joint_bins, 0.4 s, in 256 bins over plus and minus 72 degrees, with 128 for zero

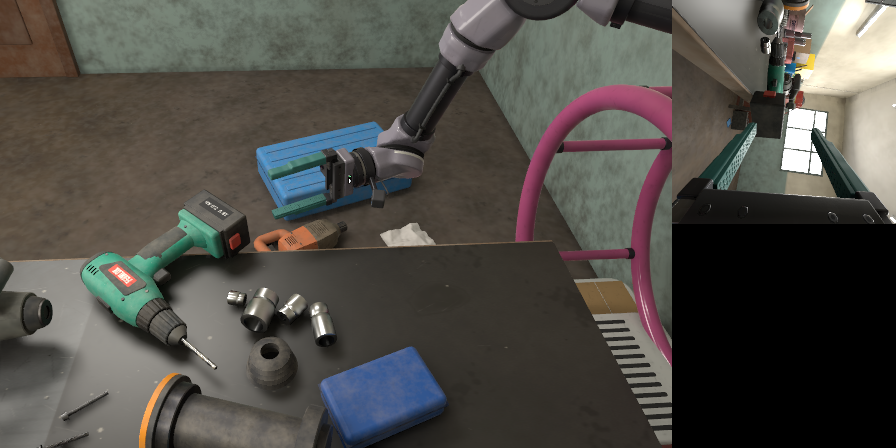R joints 125 77 3 82 -34 -90 130, -16 -828 893, 39 -92 -3, 6 -1 100, 80. Camera 680 -782 1459, -74 6 -68, 7 100 1

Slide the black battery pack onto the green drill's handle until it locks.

128 128 128 128 128 128 128 254
